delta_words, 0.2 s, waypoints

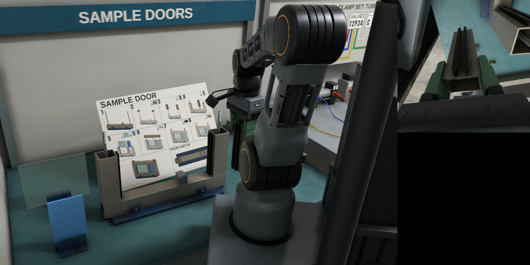R 136 432 915, 1 100 0, -54 1 84, 44. Base. Camera 1453, 1 44 90, 100 -3 0

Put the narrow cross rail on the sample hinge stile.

R left 62 up 7 away 4 cw 1 tipleft 1 close 16 B500500500
